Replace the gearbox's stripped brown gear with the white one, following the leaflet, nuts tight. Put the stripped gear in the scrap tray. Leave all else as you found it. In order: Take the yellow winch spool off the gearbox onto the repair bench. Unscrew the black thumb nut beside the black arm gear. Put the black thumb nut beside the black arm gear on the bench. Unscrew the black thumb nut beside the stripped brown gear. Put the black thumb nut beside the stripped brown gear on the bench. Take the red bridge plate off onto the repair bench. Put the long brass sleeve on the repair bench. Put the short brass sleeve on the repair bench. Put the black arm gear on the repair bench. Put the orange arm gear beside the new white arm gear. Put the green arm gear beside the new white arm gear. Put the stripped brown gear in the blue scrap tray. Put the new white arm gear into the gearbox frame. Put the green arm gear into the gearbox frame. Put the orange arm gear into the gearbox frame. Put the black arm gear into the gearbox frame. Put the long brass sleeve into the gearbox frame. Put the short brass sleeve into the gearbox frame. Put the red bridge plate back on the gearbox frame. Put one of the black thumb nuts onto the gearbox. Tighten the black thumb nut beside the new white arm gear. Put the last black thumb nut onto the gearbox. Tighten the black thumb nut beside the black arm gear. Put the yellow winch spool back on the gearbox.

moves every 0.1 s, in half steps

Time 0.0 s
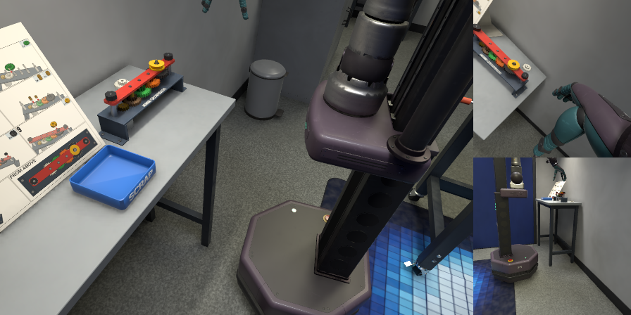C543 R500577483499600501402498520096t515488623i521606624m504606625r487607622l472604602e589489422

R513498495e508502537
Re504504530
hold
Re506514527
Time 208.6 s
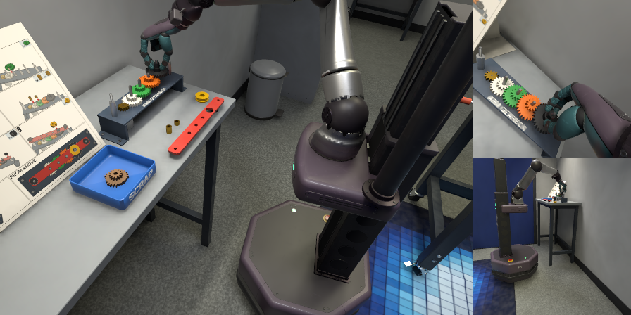C543 R456608452497600497402498520013t515532624i524559625m506559625r489543556l478542551e572554482

hold
hold
hold
Rt501512497i498491497m501496499
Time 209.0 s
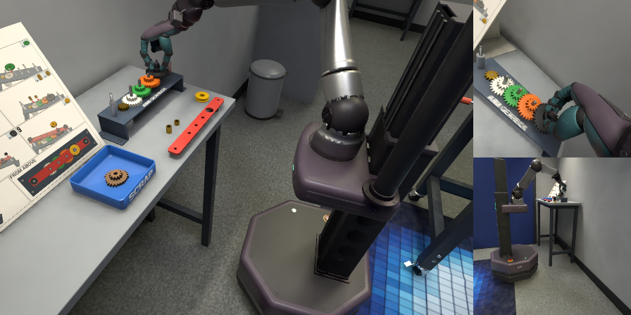C543 R456608452497600497402498520013t515532624i524559625m506560625r489543556l478542551e572554482

hold
R504502501
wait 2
Rt500506498i499496498m500498499
Rt500499500i500499500m499500500
Rt500498500i500502500m500502500
Rt500496500i500504500m500504500
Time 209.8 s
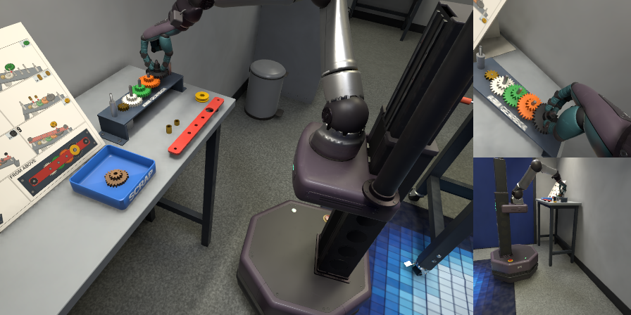C543 R456608452497600497402498520016t515530624i524561625m506561625r489543556l478542551e572554482

Rt500493500i500509500m501509500r500499502l500499501
Rt500492500i499509500m500509500r501496504l501497503
Rt500492500i499506500m500505500r500499505l501498505
Rt500494500i500501500r500499503
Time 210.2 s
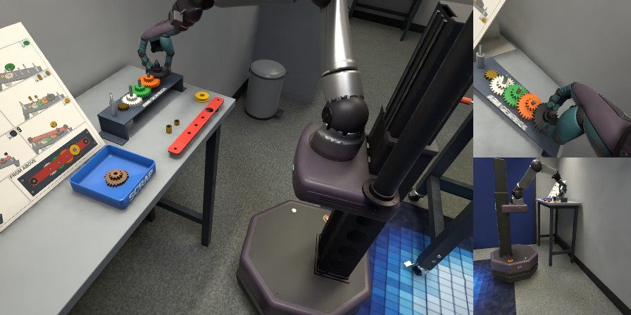C543 R456608452497600497402498520031t515523624i524570625m507570625r490540559l479539554e572554482

Rt500496501r500501505l500500502
Rt500503500i500499500m500499500r500499505l500500504
R504484499t501510499i499497499m499497499r500500503l500500502
R502458500t501516497i499495499m499494498r500500498l501501499
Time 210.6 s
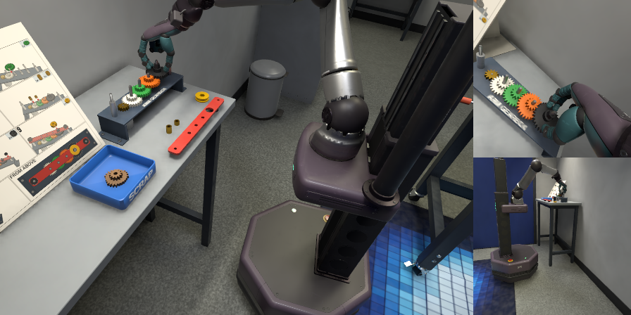C543 R456608452497600497402498520029t515524624i524569625m506568625r490541565l478539558e572554482

R504440497t501514497i499495499
R506440491t499495501i501503501m500503501r500500502l500500502
R514454470r500500502l500500502e475496489
R525468442500500500500i501504501r500500502e475488481
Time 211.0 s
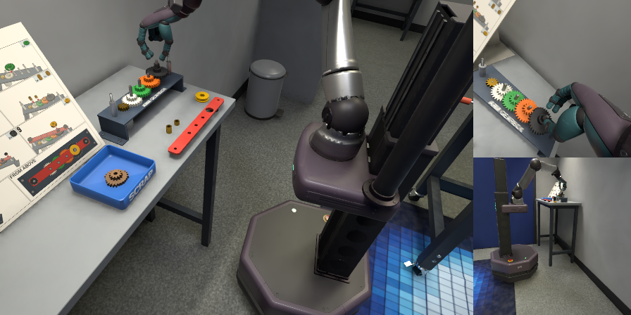C543 R457599451497600497402498521024t515529623i524568625m506568625r490541565l478539558e573552480

R534482411502502498500r500499501l500500501e475478468
R542490387504502497500e474468456
R546498378504502497500e471466451
R547506376504502497500l501500501e469468449
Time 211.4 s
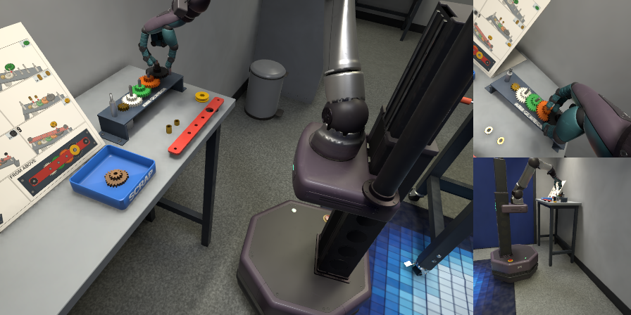C543 R462597434498600499402499521029t515525624i524569625m506569625r490540566l478539559e573546473

R546526386
R539550404502500498500
R530578428
R521602453e447502482
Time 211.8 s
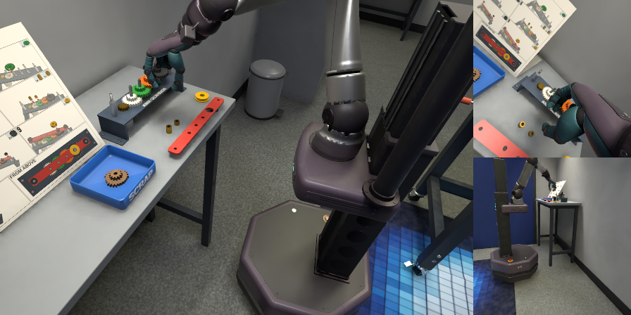C543 R468604417500600500402500522030t515524624i524569625m506569625r490540566l479539560e572541465

R515608472e445510491
R512598487e445516499
R507570494e454516504
R506540499e462516506
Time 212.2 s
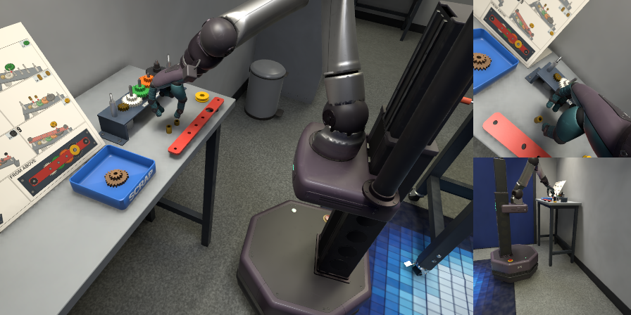C543 R470620414500600500402500522030t515524624i524569625m506569625r490540566l479539560e567541463

hold
hold
hold
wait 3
R503496504
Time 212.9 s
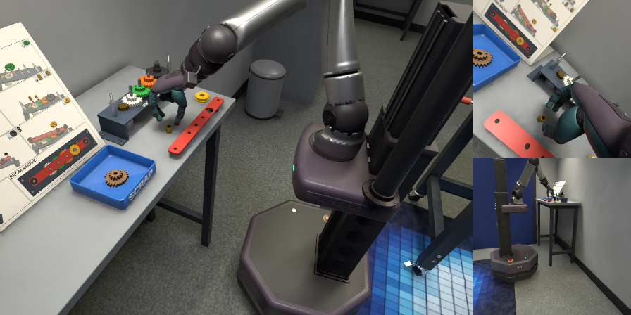C543 R470622414500600500402500522030t515524624i524569625m506569625r490540566l479539560e566541463

hold
hold
hold
R502522502500502500500t500503500i500497500m500497500
R502542502t501504500i499498500m500498500
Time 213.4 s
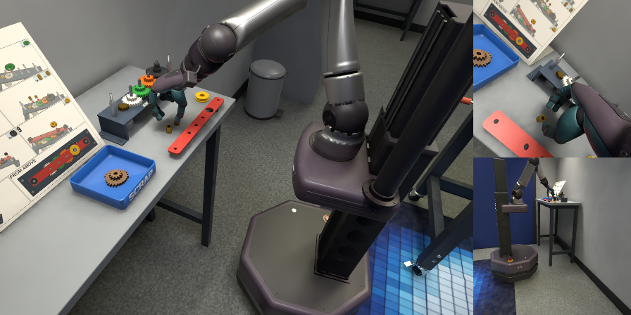C543 R470623414500600500402500522029t515525624i524569625m506569625r490540566l479539560e566541463

R502550500t500502500i500498500m500497500
R504542499t501504499i500497499
R504526499t500499500i501500500m501500500
Rt500504499i500498499m500498499l500500499
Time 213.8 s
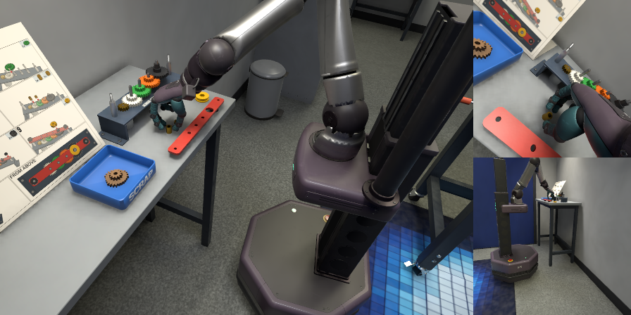C543 R470630414500600500403500523022t515529624i524565625m506566625r490540566l479539560e563541462

Rt501508498i499496499m500496498r500500497l500500497
R504500501t501512497i499494499m500494498
Rt501510498i499495499r500500497
Rt499492502i500504501m500504502r500500502l500500502
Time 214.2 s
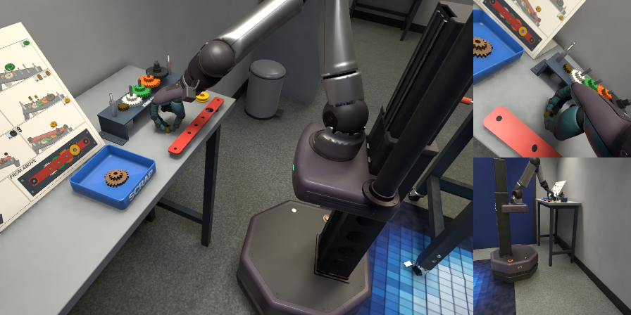C543 R470631414500600500403500522009t516538622i523561624m506561623r490540563l479539557e563541462

Rt499488503i501506501r500500502l500500502
Rt499487503m500505502
Rt500495501i500502501r500501501l500500501
Rt500506500i500496500m500495500
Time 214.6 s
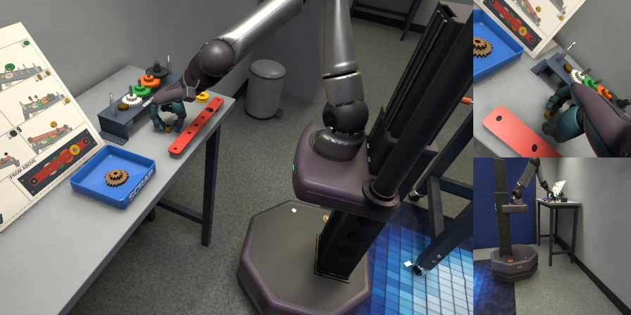C543 R470630414500600500403500523026t515525625i524567625m506567625r490540565l479539559e563541462

Rt500508500
Ri500495500m500494500
Rt500505500i500496500m500495500
Rt500505500i500496500m500495500
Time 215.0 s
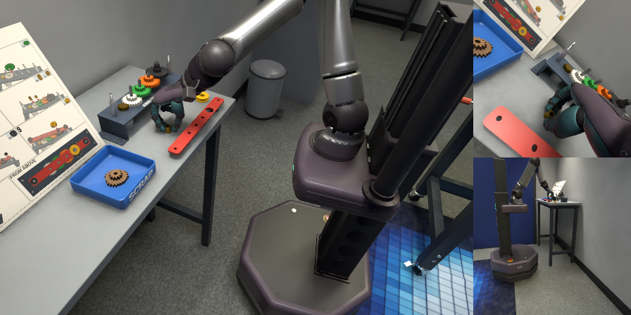C543 R470630414500600500403500523012t515533625i524562625m506560626r490540566l478539559e563541462

Rt500505500i500495500m500494500
Ri500495500m500494500
Rt500503499i499499500m500499499
Rt501508497i499498499m500498498r500500499l501500499
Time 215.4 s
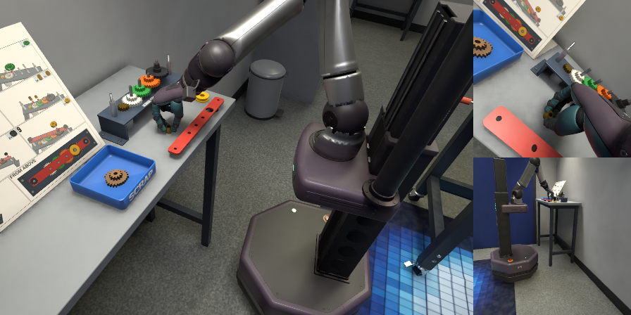C543 R470630414500600500403500523007t515535625i524558626m506556626r490540566l478539559e563541462

Rt501513495i499497498m500497497r500500497l501500497
R502486502t501511496i499495498m500495498e481516514
R502460502i499494498m500494498r500500497e493512514
R502424502i499493498r500500497l500500498e505506513
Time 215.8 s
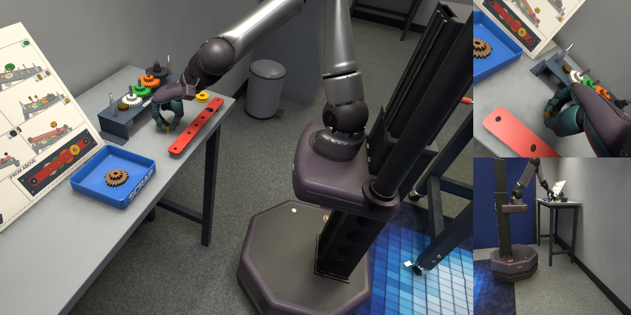C543 R470629414500600500403500523006t515537624i524559626m507557626r490540563l479540557e563541462

R498392502m499494497l500500498e512502510
R489376506i499494498r500500497l500501498e504504509
R474376514500504500500e487508507
R455394522500508500500m500496498r500501497l500501498
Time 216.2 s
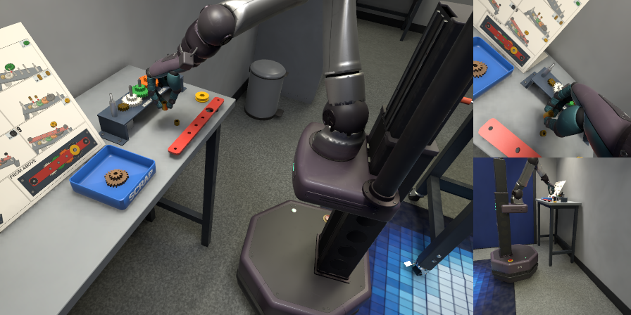C543 R467610415500600500403500523005t515537624i524558625m506556625r490540560l479540554e568540463

R437422530500514500500
R420454537500520500500
R407480542500524500500r499501498l500501498e396534489
R414500538500522500500e397540495
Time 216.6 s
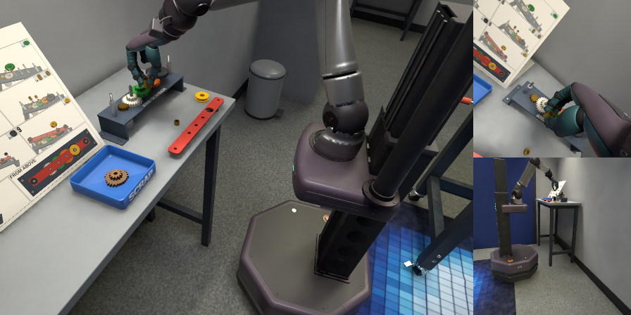C543 R455600420500600500405500533005t515537624i524558625m506556625r490541557l478541552e560541460

R437514530e414540500
R463518518500508502500r500502499e439534503
hold
hold
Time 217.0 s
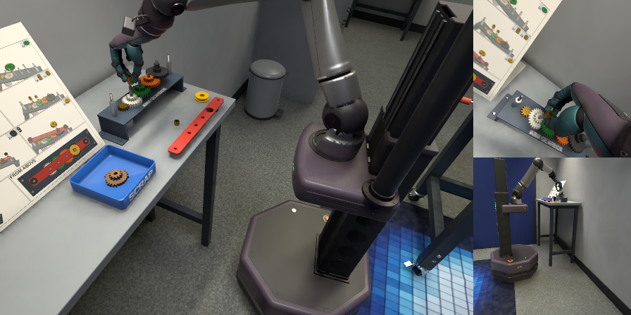C543 R446602424501600500408501539005t515537624i524558625m506556625r490543556l478542551e553545460

hold
hold
R500502502
R499502504
R499506504
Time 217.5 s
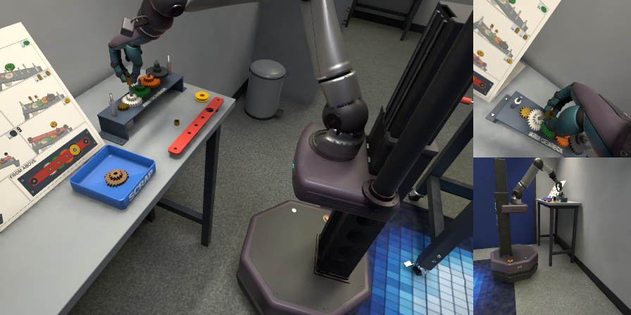C543 R445603424500600500408500539005t515537624i524558625m506556625r490543556l478542551e552545460

R501510504
R502514502
R504516501
R504512501
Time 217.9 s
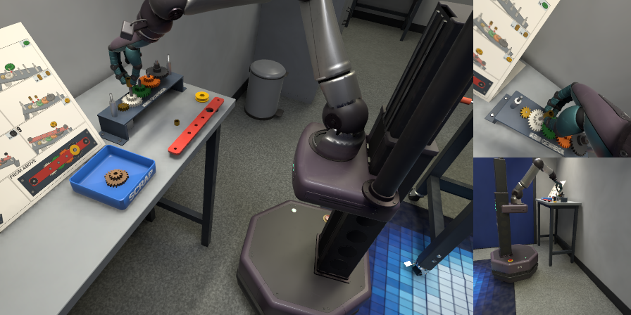C543 R445605424500600500408500539005t515537624i524558625m506556625r490543556l478542551e552545460

hold
hold
hold
hold
R502512502
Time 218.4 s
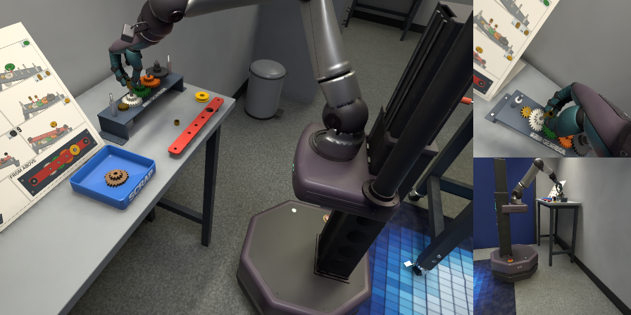C543 R445605425500600500408500539005t515537624i524558625m506556625r490543556l478542551e552545460

R502526502
R504534501
R504534499
R502524500
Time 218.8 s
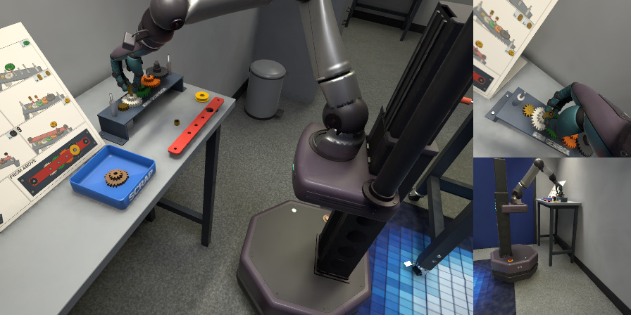C543 R445610425500600500408500539005t515537624i524558625m506556625r490543556l478542551e551546461

hold
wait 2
Rt501508498i499496499m500497499
Rt500503500i500499500m500499500
Rt500499500i500501500m500501500
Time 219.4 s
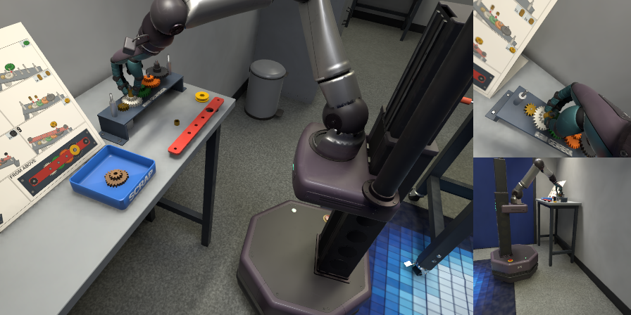C543 R445612425500600500408500539006t515536625i524558625m506556625r490543556l478542551e551546461

Rt500497500i500503500m500503500
R504500501t500495500i500505500m500505500
Rt500492500i500509500m500510500r500498504l501498502
Ri500506500l501497503
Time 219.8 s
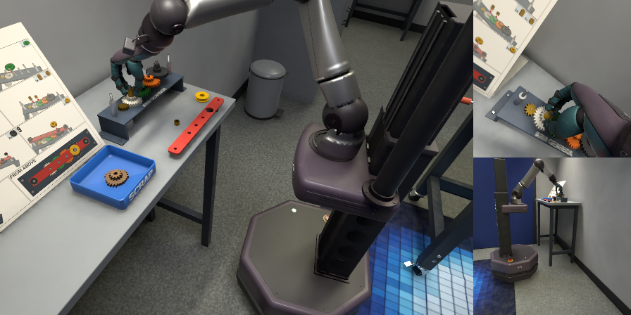C543 R445612424500600500408500539017t515531625i524563625m506562625r490543556l478541551e551546461

Rt500496500m500505500r500498507l500499504
Rm500501500r500500504l500499503
Rr500500503
Rr500500502l500500502
Rr500500502
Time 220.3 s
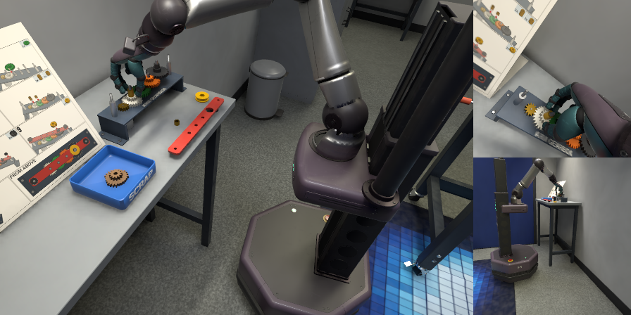C543 R445612425500600500408500539025t514527625i524567625m506567625r490541563l478539556e551546461

R502494502r500500502l501500502
R504474501r500500502l501500502e477516507
R504450501e482512504
R515446501r500499501l500500502e491506504
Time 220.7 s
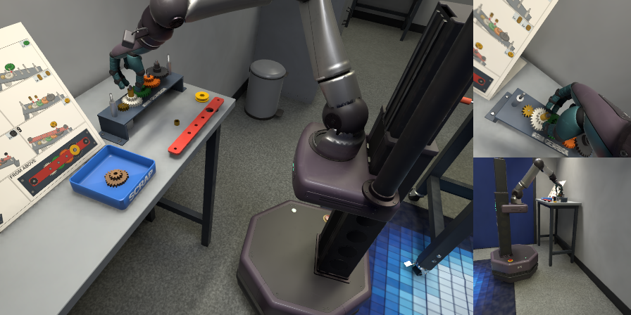C543 R445607425500600500408500539025t514527625i524567625m506567625r490541565l479539559e551546461

R524454499498502500500
R535470499498514500500
R541480500500530500500
R547488498500542500500
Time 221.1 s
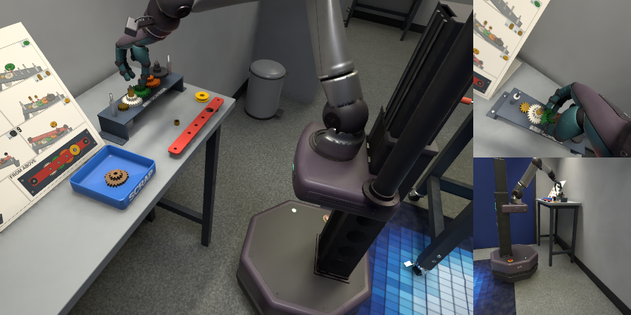C543 R450602424500600500412500548025t514527625i524567625m506567625r490540566l479539560e555542459

R553494497500546500500
R557496498500548500500e495488468
R561498499500548500500e494490473
R559500500500548500500e491494475
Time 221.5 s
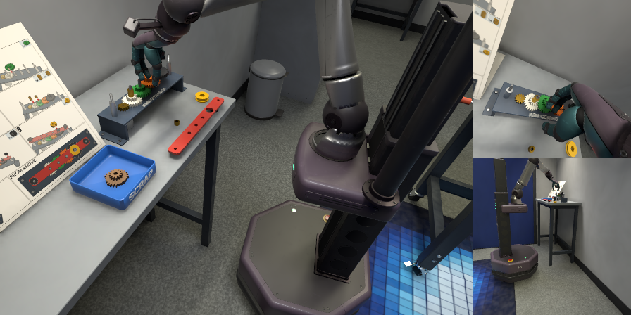C543 R459601424500600500428500570025t514527625i524567625m506567625r490540566l479539560e560537452

R557504500500548500500e485496477
R553508499500548500500e477502480
R549512500500546500500
R547520498500542500500
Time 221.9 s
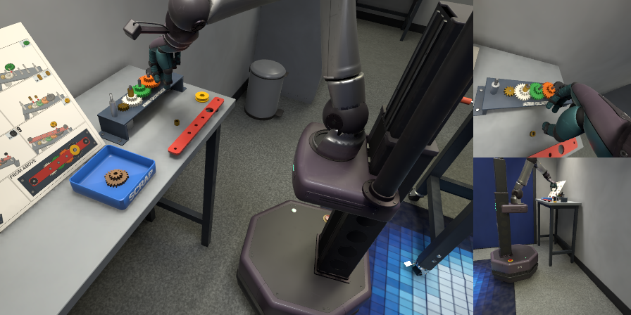C543 R467603424500600500450500587025t514527625i524567625m506567625r490540566l479539560e561535446

R545534501500536500500
R543560499500524500500
R537584500e457522517
R527590501
